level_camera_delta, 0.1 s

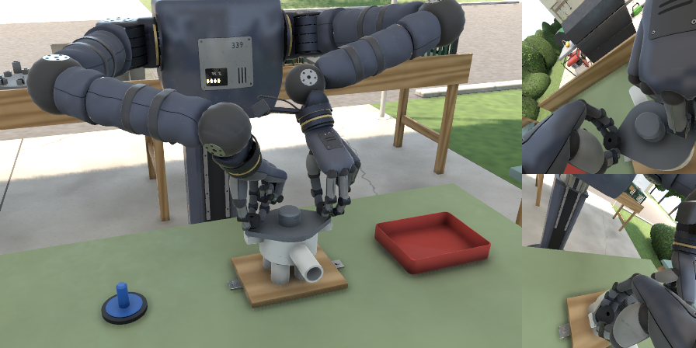R -16 422 735, 1 100 0, 44 0 90, 21, tips 16 28 124, 24 65 125, 6 64 125, -10 43 56, -22 42 51. L 114 422 777, -1 100 0, -47 0 88, 21, tips 13 -28 124, 24 -63 125, 7 -65 125, -10 -42 56, -22 -42 51. Base. Camera 558, 0 42 91, 100 0 0

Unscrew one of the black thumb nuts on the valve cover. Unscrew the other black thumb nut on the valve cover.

R500500500500458501485t499525491i498486496m500489495r500500500l501499501 L500500501501458499485t506473490i497512496m499514494r500499499l501500500 B500500500
